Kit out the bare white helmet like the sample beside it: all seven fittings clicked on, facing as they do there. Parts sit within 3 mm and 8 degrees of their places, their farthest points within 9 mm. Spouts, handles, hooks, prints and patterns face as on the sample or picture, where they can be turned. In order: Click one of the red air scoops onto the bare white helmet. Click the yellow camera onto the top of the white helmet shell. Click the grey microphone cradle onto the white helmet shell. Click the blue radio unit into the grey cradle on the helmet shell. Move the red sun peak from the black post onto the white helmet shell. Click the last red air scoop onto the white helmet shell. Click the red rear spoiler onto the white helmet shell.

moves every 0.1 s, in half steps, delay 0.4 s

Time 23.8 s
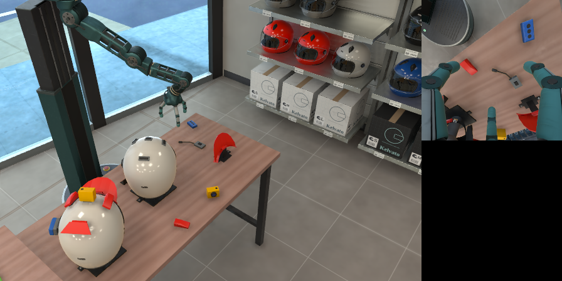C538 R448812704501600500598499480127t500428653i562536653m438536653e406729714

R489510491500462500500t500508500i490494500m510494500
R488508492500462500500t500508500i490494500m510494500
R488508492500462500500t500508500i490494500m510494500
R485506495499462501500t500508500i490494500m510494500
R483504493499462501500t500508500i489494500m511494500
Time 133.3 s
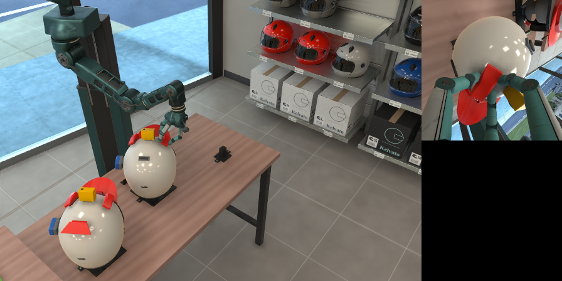C538 R443781617447582480416447504032t500467653i518510651m483510649e406753655

R511492501t500499500i501501500m498501500
R518478504t500501500i499500500m500500499
R528458501501502494500t500495500i506504500m493504501
R527442492501504492500t500490500i514508501m484509502
R514430469502508483500t500488499i517510501m482511502
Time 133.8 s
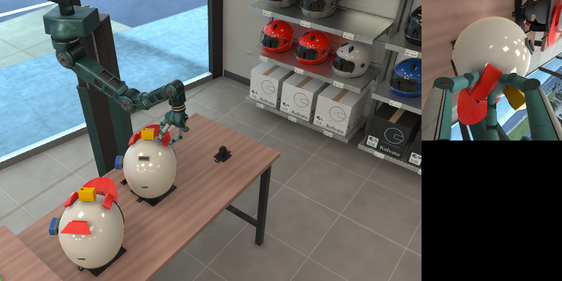C538 R443781617447582479416447504037t500465653i520512651m482511650e406753655

R498424446502510473500t500493500m487508502
R472436425503512468500t500499500m493504501
R449458415503514468500i503502500
R430490417501514469500
R419516429501510472500
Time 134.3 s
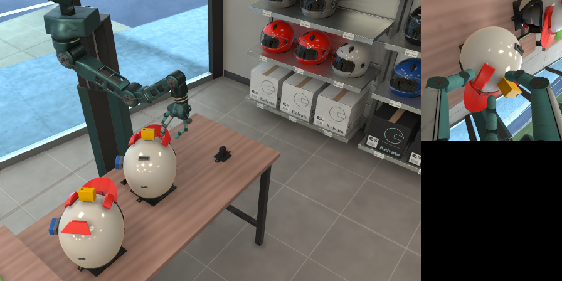C538 R449767613454587482411455507067t500454653i534520652m466520652e409744651

R409534442502508476500
R403540454501508479500
R401546468501508482500
R400550476501506482500
R402554485502504486500
